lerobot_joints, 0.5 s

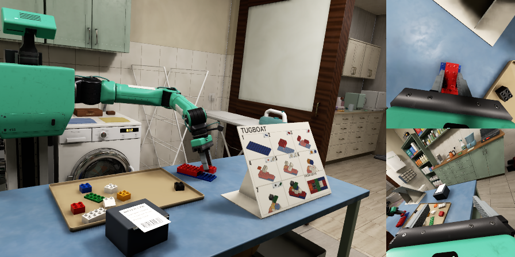R joints 41 65 -38 136 37 -44 -116, 569 -208 227, 83 48 -27, 39 -86 -33, 110. L joints 80 76 -86 95 -108 70 48, 611 562 54, 32 15 -93, 43 -90 0, 31. Torso joints 583. Base. Camera 1438 -189 431, -77 61 -20, 61 79 8
{"right_j1.pos": 41.3, "right_j2.pos": 65.1, "right_j3.pos": -38.1, "right_j4.pos": 135.7, "right_j5.pos": 36.7, "right_j6.pos": -44.1, "right_j7.pos": -116.4, "right_grip.pos": 100, "left_j1.pos": 80.2, "left_j2.pos": 75.7, "left_j3.pos": -85.8, "left_j4.pos": 94.9, "left_j5.pos": -108.3, "left_j6.pos": 70.4, "left_j7.pos": 48.1, "left_grip.pos": 28, "t1.pos": 582.7, "forward.pos": 0.0, "left.pos": 0.0, "turn_left.pos": 0.0}

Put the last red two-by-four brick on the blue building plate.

{"right_j1.pos": 41.3, "right_j2.pos": 65.1, "right_j3.pos": -38.1, "right_j4.pos": 135.7, "right_j5.pos": 36.7, "right_j6.pos": -44.1, "right_j7.pos": -116.4, "right_grip.pos": 100, "left_j1.pos": 78.5, "left_j2.pos": 75.7, "left_j3.pos": -86.3, "left_j4.pos": 95.1, "left_j5.pos": -109.3, "left_j6.pos": 68.5, "left_j7.pos": 49.0, "left_grip.pos": 0, "t1.pos": 582.7, "forward.pos": -0.1, "left.pos": 0.0, "turn_left.pos": 0.0}
